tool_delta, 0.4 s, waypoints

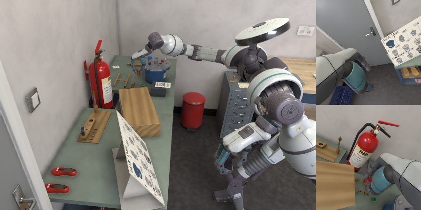R -114 773 1568, 0 100 0, -96 0 28, 12, tips 21 41 153, 34 73 154, 9 74 155. L 262 623 580, 0 100 0, 95 0 33, 40, tips 21 -27 153, 30 -88 155, 6 -88 154. Base. Camera 1006, 2 56 83, 100 -3 0

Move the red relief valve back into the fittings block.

R648538532500500475488t501514496i499494498m500493497 L500500500500500500501t500500500i500500500 B500500500
